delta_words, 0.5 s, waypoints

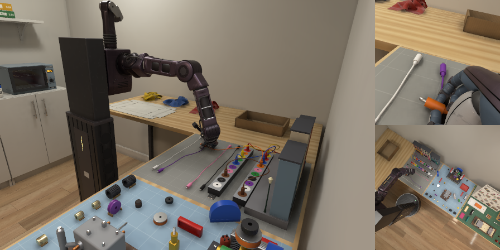R 90 491 1016, -39 87 31, 62 0 79, 0, tips 15 30 89, 16 49 91, 5 37 58, -8 34 52, -17 33 47. Base. Camera 490, 1 35 94, 100 -3 0

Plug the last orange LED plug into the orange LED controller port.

R left 1 up 9 near 1 tipaway 0 open 1t501508497i501492496m500500496r500501496l500501496 B500500500
